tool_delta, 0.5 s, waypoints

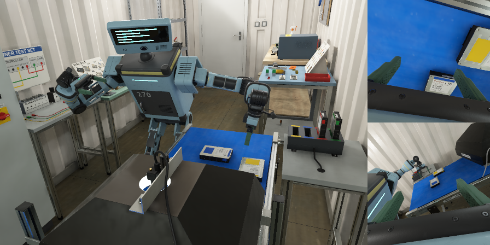R -462 319 1278, 92 12 -38, -40 28 -87, 110. L 287 576 1125, -15 99 7, -36 1 -93, 110. Base. Camera 667, -2 39 92, 100 6 0

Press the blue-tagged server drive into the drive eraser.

R500500500 L409568535500449500500 B500500500
